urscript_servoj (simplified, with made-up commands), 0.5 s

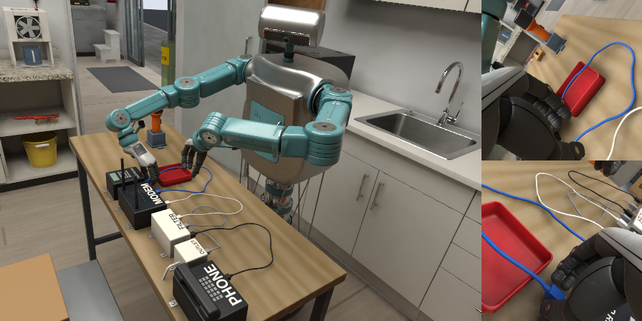R joints 86 -2 -102 11 134 -87 -91, 556 -83 882, -17 -9 -98, -24 97 -4, 24, tips 15 27 125, 21 66 125, 4 67 125. L joints 95 41 -93 99 113 -50 -53, 484 80 983, 14 -10 -99, 12 99 -8, 31, tips 15 -24 124, 21 -70 125, 4 -70 126. Torso joints 304. Base. Camera 941 913 1520, -55 -70 -46, -82 57 10
right: servoj([1.4955, -0.0388, -1.7862, 0.2000, 2.3372, -1.5260, -1.5950])
right: rq_move(190)
right: set_thumb([0.015, 0.027, 0.125])
right: set_index([0.021, 0.066, 0.125])
right: set_middle([0.004, 0.067, 0.125])
left: servoj([1.6569, 0.7221, -1.6255, 1.7198, 1.9766, -0.8748, -0.9216])
left: rq_move(174)
left: set_thumb([0.015, -0.024, 0.124])
left: set_index([0.021, -0.070, 0.125])
left: set_middle([0.004, -0.070, 0.126])
set_torso([0.304])
set_base([0.000, 0.000, 0.0000])

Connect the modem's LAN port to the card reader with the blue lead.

right: servoj([1.4989, -0.0022, -1.7620, 0.2787, 2.3051, -1.4978, -1.5576])
left: servoj([1.6573, 0.7213, -1.6250, 1.7186, 1.9779, -0.8758, -0.9219])
